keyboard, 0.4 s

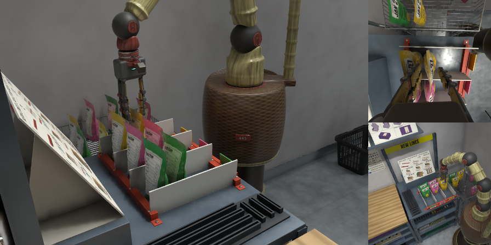R -179 424 1070, 0 100 0, 81 0 58, 46. Base. Camera 600, -1 40 92, 100 3 0

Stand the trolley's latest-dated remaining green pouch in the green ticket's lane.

> a76 r32 w34 e1
